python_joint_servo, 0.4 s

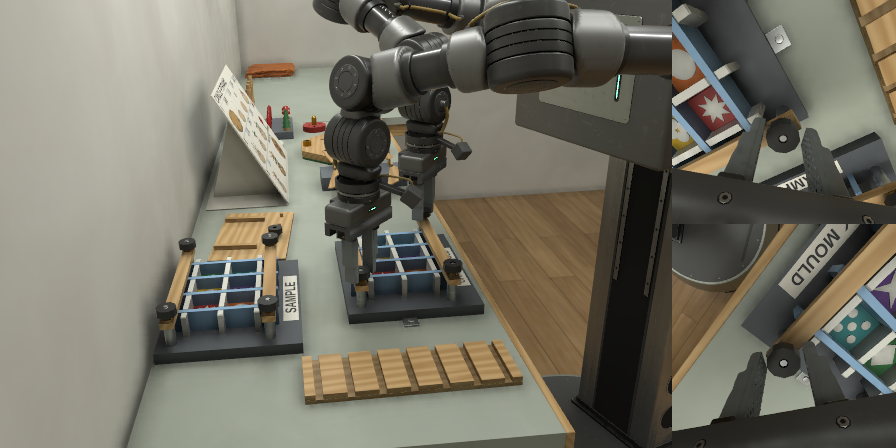R joints 106 15 -117 132 -63 -3 -101, 372 -130 841, 0 0 -100, 83 56 0, 36. L joints 98 -2 -113 68 -72 16 98, 588 39 843, 0 0 -100, 88 47 0, 36. Torso joints 660. Base. Camera 982 857 1304, -37 -85 -39, -91 41 -4
right.servo_j([1.845, 0.256, -2.034, 2.300, -1.106, -0.048, -1.764])
right.gripper.move(0.036)
left.servo_j([1.715, -0.028, -1.968, 1.178, -1.253, 0.281, 1.708])
left.gripper.move(0.036)
torso.move(0.660)
base.move(0.000, 0.000, 0.000)

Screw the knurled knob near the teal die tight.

right.servo_j([1.845, 0.258, -2.033, 2.300, -1.107, -0.049, -2.144])
right.gripper.move(0.017)
left.servo_j([1.712, -0.027, -1.962, 1.179, -1.256, 0.277, 2.092])
left.gripper.move(0.017)
